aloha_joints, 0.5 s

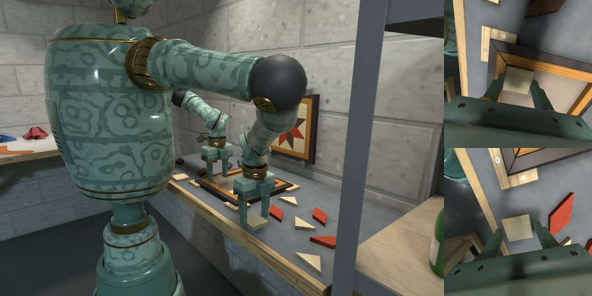R joints 73 80 -115 131 -146 70 -46, 247 -346 884, 0 0 -100, 100 -3 0, 66. L joints 73 2 -104 95 95 -93 35, 323 -57 896, 0 0 -100, 100 0 0, 54. Torso joints 413. Base. Camera -226 -869 1275, 55 79 -26, 81 -58 -2
[1.275, 0.035, -1.815, 1.654, 1.667, -1.623, 0.616, 0.49, 1.266, 1.402, -2.012, 2.284, -2.557, 1.226, -0.795, 0.60, 0.413, 0.000, 0.000, 0.000]

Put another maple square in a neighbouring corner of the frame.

[1.272, 0.043, -1.821, 1.669, 1.657, -1.620, 0.624, 0.47, 1.260, 1.397, -2.013, 2.277, -2.561, 1.219, -0.788, 0.60, 0.413, 0.000, 0.000, 0.000]
